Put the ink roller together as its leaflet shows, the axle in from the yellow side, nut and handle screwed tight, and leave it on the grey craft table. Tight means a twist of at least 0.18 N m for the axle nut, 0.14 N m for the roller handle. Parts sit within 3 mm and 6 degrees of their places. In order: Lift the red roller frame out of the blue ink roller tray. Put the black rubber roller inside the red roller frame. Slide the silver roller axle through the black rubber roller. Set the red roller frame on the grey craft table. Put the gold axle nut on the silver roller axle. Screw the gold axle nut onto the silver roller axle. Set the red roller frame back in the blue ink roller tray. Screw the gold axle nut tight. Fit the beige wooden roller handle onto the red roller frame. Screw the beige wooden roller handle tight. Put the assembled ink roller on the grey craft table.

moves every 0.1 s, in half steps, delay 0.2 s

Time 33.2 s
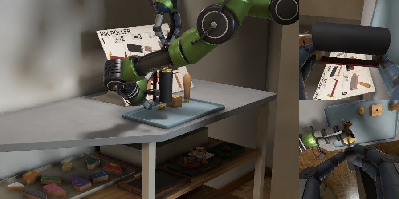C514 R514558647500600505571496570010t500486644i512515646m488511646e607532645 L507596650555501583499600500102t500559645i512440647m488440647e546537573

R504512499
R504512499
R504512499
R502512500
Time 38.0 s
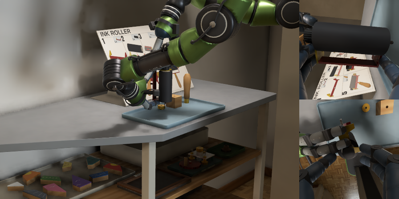C514 R514575646500600505571496570042t500467645i512526647m488526647e611534644 L507596650556500583499600500102t500559645i512440647m488440647e545537573

R504464497t500506500 L502496500500500500500
Rt500507500
hold
Rt500503500
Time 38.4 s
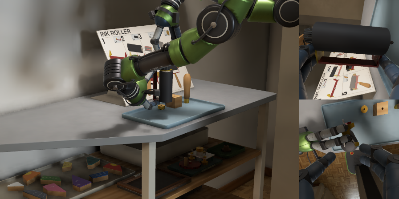C514 R514568646500600505571496570039t500470645i512526647m488526647e610533644 L507596650556500583499600500102t500559645i512440647m488440647e546537573

hold
hold
R505498505499498508500 L497498496494500503500
R506502509499494518500 L491500494489502508500
R508504513499490531500 L479502487482502513500
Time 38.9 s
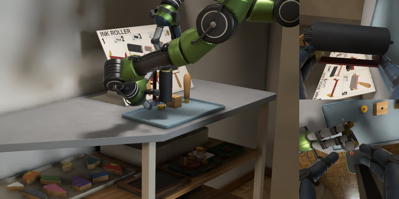C514 R514568646499600505571497570036t500473645i512526647m488526647e610534644 L506596650556501583499600499102t500559645i512440647m488440647e546537573

R510506512499488537500 L473502485477502518500
R511506514499486541500 L468502481473502521500
R509506515498486543500 L466502482470502524500
R508508513498486545500 L466504480470504524500
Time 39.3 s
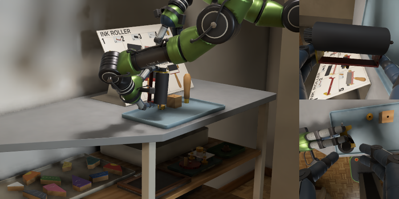C514 R514569648478598504565511575036t500473645i512526647m488526647e621539645 L501597647556517581489598487102t500559645i512440647m488440647e546537572

R509508515498486545500 L464504482468504524500
R511508514500486545500 L464504482468504526500
R509508515500486545500 L464504482468502526500
R508510513500484543500 L466504482470502526500
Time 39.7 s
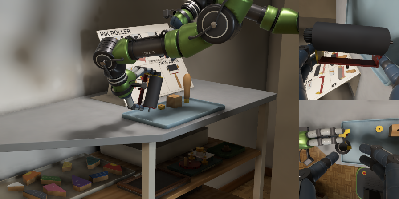C514 R515570651453588500553528580036t500473645i512526647m488526647e633543644 L495599644553541574474591469102t500559645i512440647m488440647e546537573

R508510513500484543500 L468502481470502524500
R506508511508480531500 L468502481468502524500
R504504509517474517500 L467504484468502524500
R501502508526470508500 L467504484468502524500
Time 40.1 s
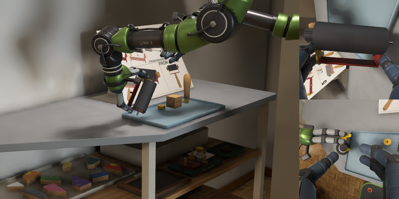C514 R515572653433574494536539585036t500473645i512526647m488526647e641545644 L488601640546562564460579453102t500559645i512440647m488440647e546537575

R503502506529470503500 L467504484470504524500
R503502506529470503500 L466504482468504524500
R503500504529470501500 L468504481468504524500
R503500504527470501500 L469504483468502526500
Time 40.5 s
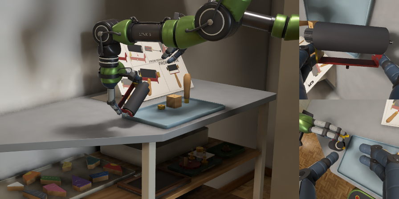C514 R515572654431572494518525595036t500473645i512526647m488526647e638544645 L481603637537579549448561440102t500559645i512440647m488440647e545535578

R505502503527472501500 L469504483470502526500
R505502503527472501500 L469506483470502526500
R503502504529472503500 L467506484468502524500
R503502504529470503500 L467506484468502524500
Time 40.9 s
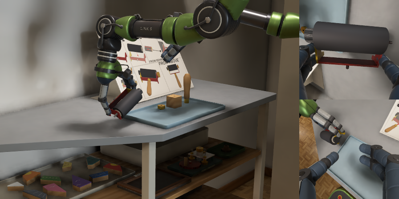C514 R515573655431572494500508600036t500473645i512526647m488526647e635543646 L475605633524592532440540431102t500559645i512440647m488440647e545534581

R503502504527470501500 L467506484470502524500
R503500504527470501500 L469508483472504523500
R503500504527472501500 L471512483473504521500
R505502503529472501500 L475520484475502519500
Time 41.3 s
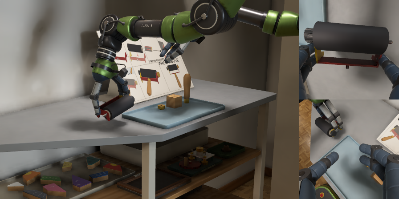C514 R515573656431572494482491598036t500473645i512526647m488526647e632542647 L468607630510598514434517427102t500558645i512439647m488440647e543532585

R503502504529472503500 L479528487480502516500
R503502504527470503500 L488534492488500510500
R503502504527470501500 L495532497
R503502504527470501500 L500522498
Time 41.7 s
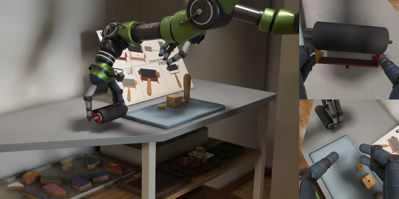C514 R515574656431572494465474590036t500473645i512526647m488526647e629542648 L463612627501600501432502426102t500558645i512439647m488440647e541529589

R502502502529472501500 L502508500
R502502502529472503500
R505500503529472503500
R505502503527470503500
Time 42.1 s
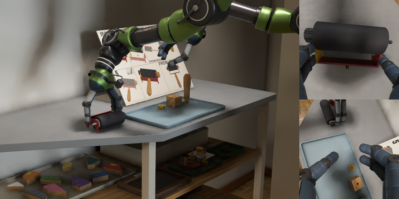C514 R515575657431572494449458575036t500473645i512526647m488526647e627541648 L463616627500600501433501426102t500558645i512439647m488440647e539528590

R503502504527470501500 L504496499498500500500
R503504504527472501500
R503502504529472501500
R503502504529472503500
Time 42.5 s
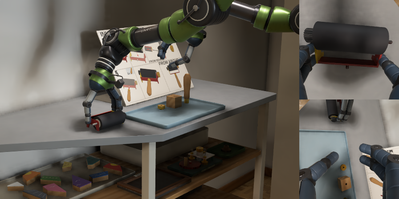C514 R515575658431572494439447559036t500473645i512526647m488526647e625540647 L463616627500600500433500426102t500558645i512439647m488440647e539528590

R503500504527472503500
R503502504527472503500
R503502504527472501500
R503504504529470501500
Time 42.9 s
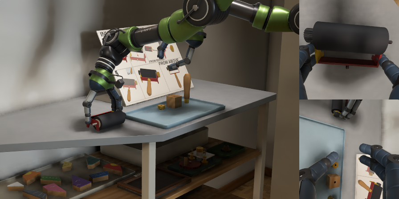C514 R515576658431572494431438537036t500473645i512526647m488526647e624540647 L463616627500600500433500426102t500558645i512439647m488440647e539528591

R503504504529470503500
R503504504529470503500
R502504502527472503500
R503502504527472503500
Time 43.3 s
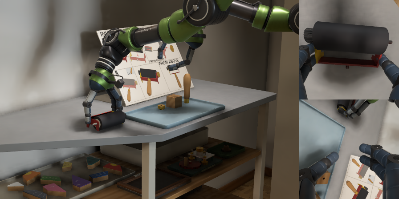C514 R515577659431573494427432512036t500473645i512526647m488526647e624540646 L463616627500600500433500426102t500558645i512439647m488440647e539528591

R503504504527472503500
R505504503529472503500
R503504504529472503500
R503504504529472503500
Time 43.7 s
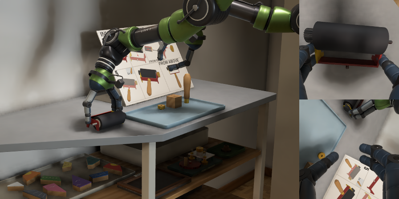C514 R515578660431572494429431488036t500473645i512526647m488526647e625540644 L463616627500600500433500426102t500558645i512439647m488440647e539528591

R503504504527472501500
R503504504527472501500
R503504504527470503500
R503504504529470503500
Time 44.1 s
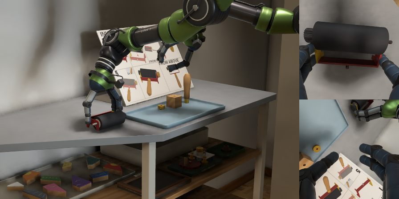C514 R515579660432573494434434464036t500473645i512526647m488526647e626541643 L463616627500600500433500426102t500558645i512439647m488440647e539528591

R503504504529472503500
R503504504529472503500
R503506504527472503500
R503506504527470503500
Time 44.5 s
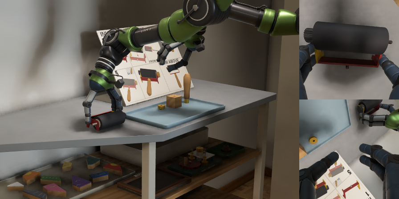C514 R515580661432573494443442442036t500473645i512526647m488526647e628542642 L463616627500600500433500426102t500558645i512439647m488440647e539528591

R503504504527472503500
R503504504529472503500
R503506504529472503500
R503506504527472503500
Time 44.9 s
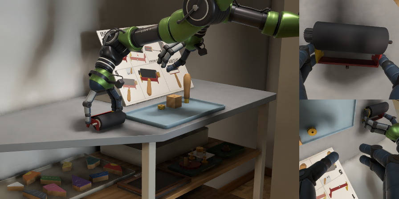C514 R515581662432573494456452424036t500473645i512526647m488526647e631543641 L463616627500600500433500426102t500558645i512439647m488440647e539528591

R503506504527472503500
R503504504527470503500
R503506504529470503500
R503506504527470503500
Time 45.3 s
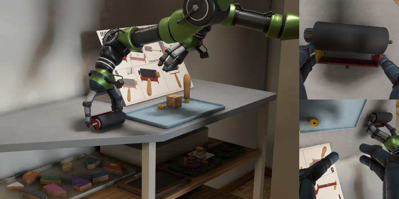C514 R515583663432573494474468409036t500473645i512526647m488526647e634543641 L463616627500600500433500426102t500558645i512439647m488440647e539528591

R503506504527472503500
R503506506527472503500
R503506506529472503500
R503506506529472503500
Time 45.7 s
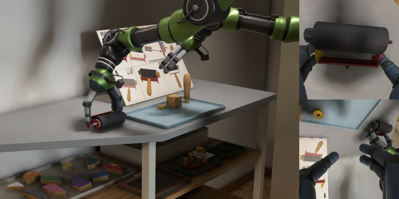C514 R515584663432573494490482402036t500473645i512526647m488526647e637544640 L463616627500600500433500426102t500558645i512439647m488440647e539528591

R503506504527472503500
R503508504527470503500
R501508504527470505500
R501506504527470505500
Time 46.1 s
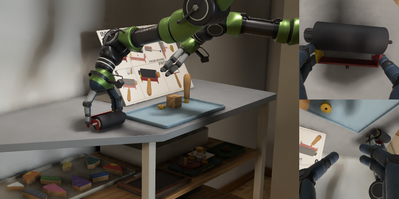C514 R515586664432573494508499400036t500473645i512526647m488526647e640545640 L463616627500600500433500426102t500558645i512439647m488440647e539528591

R503506506527472503500
R503508506527472503500
R501512508529470503500
R501512506529470503500
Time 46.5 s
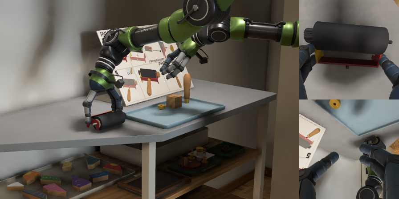C514 R515587665432573494528518406036t500473645i512526647m488526647e643545640 L463616627500600500433500426102t500558645i512439647m488440647e539528591

R501512506529470503500
R503508504519480503500
R503504504511490502500
hold
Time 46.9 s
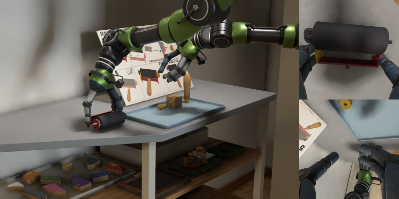C514 R514589666432573494541532414036t500473645i512526647m488526647e645546640 L463616627500600500433500426102t500558645i512439647m488440647e539528591

hold
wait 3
L502494498
hold
hold
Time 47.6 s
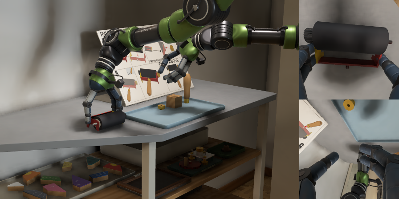C514 R514590666431573494542533415036t500473645i512526647m488526647e645546640 L463616627500600500433500426102t500558645i512439647m488440647e539528591

L502496500
hold
hold
R501508504501494486500
R498516511505490471500
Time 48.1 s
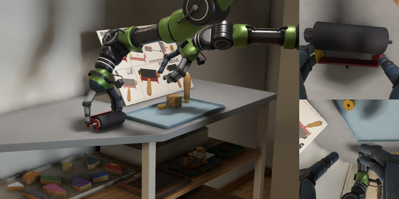C514 R514590666431573494542533415036t500473645i512526647m488526647e645546640 L463616627500600500433500426102t500558645i512439647m488440647e539528591

R495522515507486460500
R493526516509486458500
R493526516511486457500
R495526515511486457500
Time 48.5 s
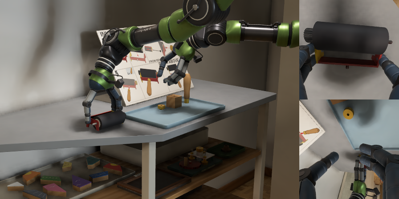C514 R514594669448585493554526420036t500473645i512526647m488526647e637544642 L463616627500600500433500426102t500558645i512439647m488440647e539528591

R495526515511486457500
R495528517509486458500
R495528515509486458500
R495528517509488458500
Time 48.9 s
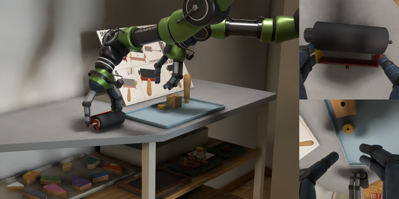C514 R513599672473596495566515426036t500473645i512526647m488526647e624540644 L463616627500600500433500426102t500558645i512439647m488440647e539528591

R495528515507488462500
R495526515507490470500
R498518511505494481500
hold
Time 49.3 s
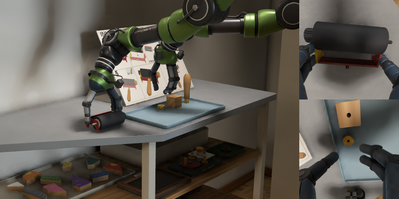C514 R512606675498600499574501433036t500473645i512526647m488526647e611534647 L463616627500600500433500426102t500558645i512439647m488440647e539528590

hold
hold
hold
hold
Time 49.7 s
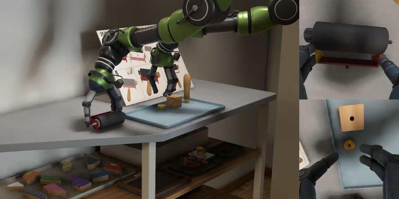C514 R512606675500600500574500433036t500473645i512526647m488526647e608532647 L463616627500600500433500426102t500558645i512439647m488440647e539528590

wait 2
L504500499498500498500
L504502499497500496500
L504504499497500496500
L504502499497500496500
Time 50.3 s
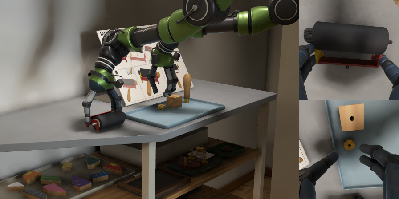C514 R511606675500600500574500433036t500473645i512526647m488526647e608532647 L463616627500600499433500426102t500558645i512439647m488440647e538527591

hold
hold
hold
hold
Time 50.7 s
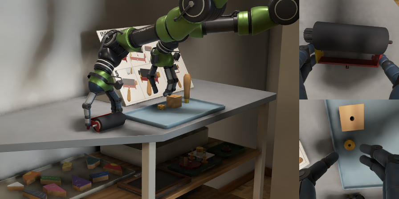C514 R511606675500600500574500433036t500473645i512526647m488526647e608532647 L463617627502600498433500426102t500558645i512439647m488440646e537525592

hold
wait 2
L502498500t500484502i500512502m500513502
Lt500497500i500502500m500502500
Lt500501500i500499500m500499500
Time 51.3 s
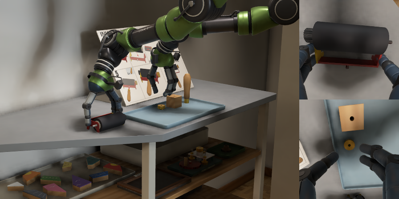C514 R512606675500600500574500433036t500473645i512526647m488526647e608532647 L463617627502600498433500426102t500558645i512439647m488439646e536525593

Lt500502500i500498500m500498500
L504496499t500503500i500497500m500497500
Lt500508500i500494500m500494500
Lt500514500i500490500m500493501
